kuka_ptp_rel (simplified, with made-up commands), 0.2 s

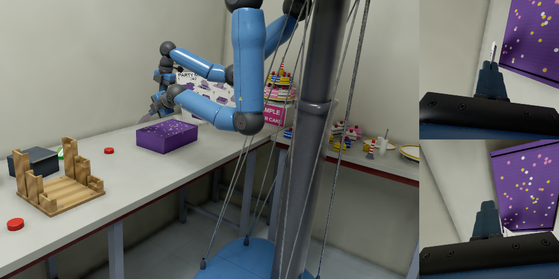R joints -20 32 80 -3 -104 -71, 608 -33 197, 14 0 -99, -99 -1 -14, 0. L joints -5 -16 117 19 -45 80, 514 127 177, 80 -30 -51, -54 -2 -84, 0. Torso joints 721. Camera -442 1144 559, 51 -79 -34, -82 -56 6

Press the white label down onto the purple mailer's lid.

R: PTP_REL {A1 0.03, A2 0.02, A3 -0.06, A4 0.02, A5 0.03, A6 -0.02}
L: PTP_REL {A1 -10.93, A2 0.53, A3 -1.57, A4 -12.51, A5 3.87, A6 13.95}
L: GRIP(0.0)
